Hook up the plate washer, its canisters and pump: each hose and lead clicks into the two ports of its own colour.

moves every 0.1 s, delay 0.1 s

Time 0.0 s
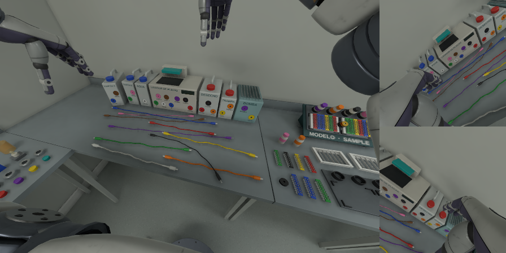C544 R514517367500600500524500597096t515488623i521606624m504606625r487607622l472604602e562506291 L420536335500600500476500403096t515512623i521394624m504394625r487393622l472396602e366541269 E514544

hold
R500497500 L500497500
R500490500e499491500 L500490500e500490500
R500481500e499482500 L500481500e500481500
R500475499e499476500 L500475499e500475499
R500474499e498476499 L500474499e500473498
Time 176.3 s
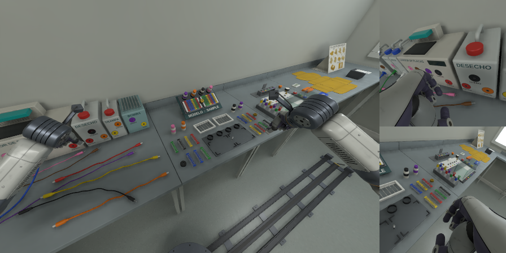C543 R587595350478596519567500574013t517527606i517567608m507544574r490540566l479539560e632583265 L378606340498595531595512470013t517472606i517433608m506456574r490460566l478461560e372596246 E500543

L482533520
L482539520
L484540518e507510502
L488536514
L492530510
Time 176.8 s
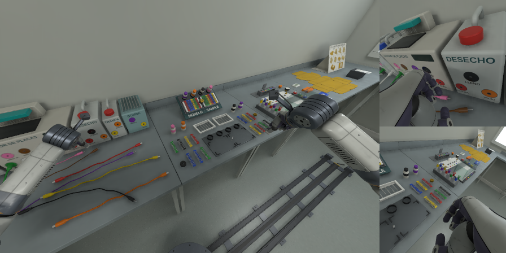C543 R586595350478596519567500574013t517527606i517567608m507544574r490540566l479539560e632583265 L370623349498595531595512470013t517472606i517433608m506456574r490460566l478461560e375601247 E500543

L495523506
L497516503
L499508501
hold
hold
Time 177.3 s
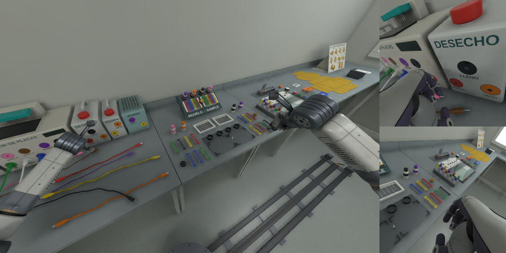C543 R586596350478596519567500574013t517527606i517567608m507544574r490540566l479539560e632583265 L367634352498595531595512470013t517472606i517433608m506456574r490460566l478461560e377604247 E500543

hold
L501503502t500497499i500503499
L503509505500501500500t501486495i502513494m500500498r500500498l501500498
L505516507t501495498i501505498m499500500r500500499l501500499
L506520508500501500500t502485493i503513493m500500498r500500498l500500498
L505521507t500504502i500500502m500500501r500500501l500500501
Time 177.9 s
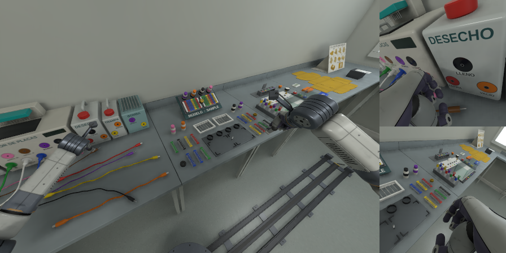C543 R586596350478596519567500574013t517527606i517567608m507544574r490540566l479539560e632583265 L368637354498595531594512469000t518464604i519442604m506456573r490460565l479461559e379606249 E500543

L503518506t500494498i501509498m500500499r500500499l500500499
L501513503t499509505i498492506m500500502r500500502l500500501
L500508501i498493503
Lt499509504
Lt499508505
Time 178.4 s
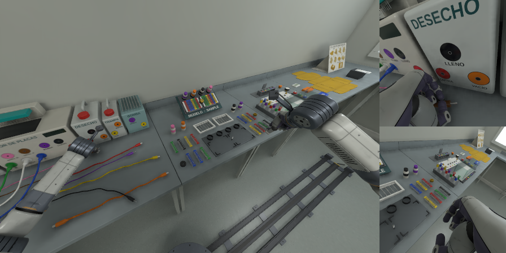C543 R586596350478596519567500574013t517527606i517567608m507544574r490540566l479539560e632583265 L369644356498595532594512468000t518462603i518441607m506456574r490460566l478461559e382609250 E500543

Lt499508505
Lt500504503
Lt500499500
L500499498
L499497498t500498499
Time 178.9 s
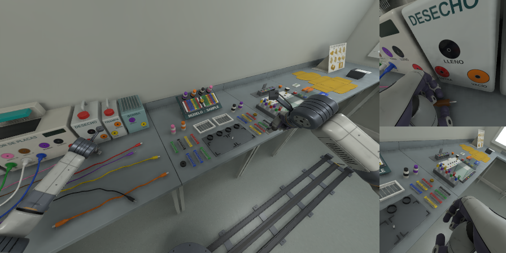C543 R586596350478596519567500574013t517527606i517567608m507544574r490540566l479539560e632583265 L369645356498595531594512468008t517470607i518438607m506456574r490460566l478461559e382609250 E500543

L498497499
L498502499
L499505499
hold
hold
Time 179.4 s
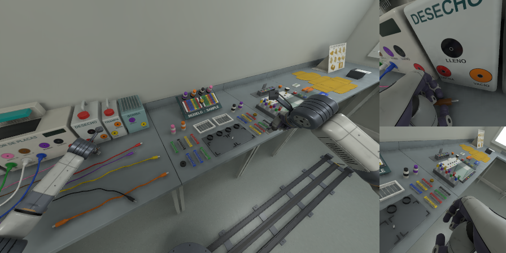C543 R586596350478596519567500574013t517527606i517567608m507544574r490540566l479539560e632583265 L369645355498595531594512468006t517468606i518438607m506456574r490460566l478461559e382609249 E500543

hold
hold
Lt500496500i500505500
hold
hold
Lt501496497i501505497r500500499
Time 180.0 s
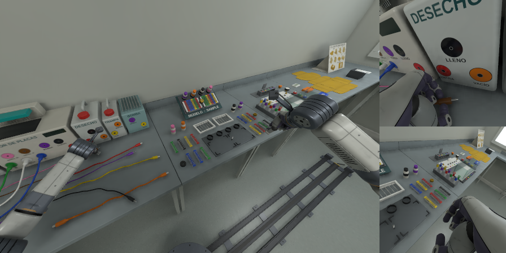C543 R586596350478596519567500574013t517527606i517567608m507544574r490540566l479539560e632583265 L369646355498595531594512468002t518466606i518441608m506456574r490460566l478461559e382609249 E500543

Lt502484490i503516490m500500497r500500497l501499498
Lt504474481i506524481
Lt504473481i506525480m500500497r500500497l501499497
L501500500t502476484i504523483m500500497r500500497
L501501500t501480488i504520487m500500497l500500498
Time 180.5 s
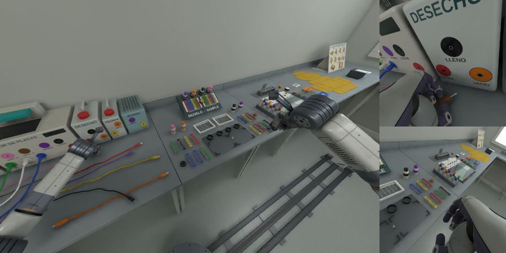C543 R586596350478596519567500574013t517527606i517567608m507544574r490540566l479539560e632583265 L369646355498595531594512468000t519463605i519442607m506456571r490460563l479460557e382609249 E500543

L500502500t501484491i504517490m500500497r500500497l500500498e498498500
Lt500487492i503514491m500500497l500500498
L500502500t500486491i503516490m500500497r500499497l500499498
L500502500500501500500t501483488i504518487m500500497r500499497l500499498
L502498500500503500500t502480486i505521485m500500497l500499498
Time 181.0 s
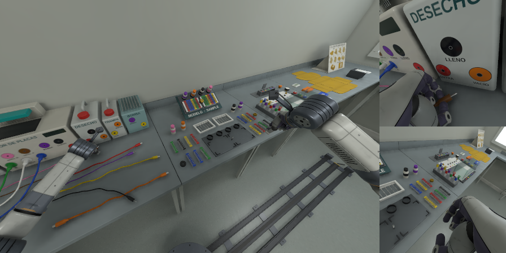C543 R586596350478596519567500574013t517527606i517567608m507544574r490540566l479539560e632583265 L369646355498595532594512468000t519463606i518442608m506456567r490460559l479460554e381609249 E500543

L504493501499505499500t502477483i505523482r500499498l500499498
L508488502499509498500t502477484m500499498l500499498
L512487502498512498500t501481488i504520486m500499498r500499498l500499498
L516490502498516497500t501485491i504517489m500499498
L518492503497518496500t500488493i503515491r499499499
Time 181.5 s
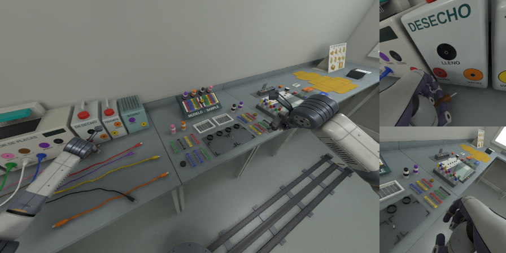C543 R586595350478596519567500574013t517527606i517567608m507544574r490540566l479539560e632583265 L372642356504595530590510458000t519463606i518442608m506455563r490458556l478458551e379606248 E500543

L519495505497519496500r499499499
L522497507498519496500
L529500510498517496500
L534500514498514497500
L541499519499509498500
